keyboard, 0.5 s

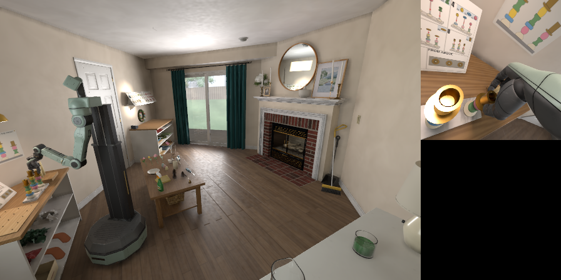R -1653 682 1479, 0 100 2, -97 -1 23, 20, tips 16 29 148, 24 82 149, 8 53 84, -14 50 75. Base. Camera 853, -1 29 96, 100 4 0

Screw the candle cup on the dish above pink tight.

> x20 thumb -3 19 -1 index 5 -19 -3
